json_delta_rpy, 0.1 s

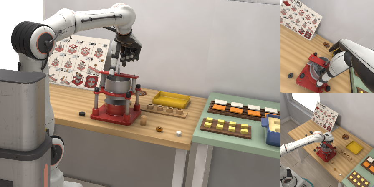R 563 -135 223, 9 11 -99, 99 -12 8, 100, tips 21 -16 175, 21 148 176, 9 62 106, -14 57 94, -30 55 85. Base. Camera -944 -441 596, 95 13 -30, 16 -98 8

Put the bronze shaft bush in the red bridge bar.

{"arm": {"position": {"x": -3.9, "y": -7.2, "z": 10.3}, "rotation": {"roll": -0.3, "pitch": 0.4, "yaw": -0.5}, "grip": 0.67, "thumb": {"thumb_x": -0.1, "thumb_y": 7.7, "thumb_z": 1.9}, "index": {"index_x": 0.0, "index_y": -11.4, "index_z": 1.1}}}
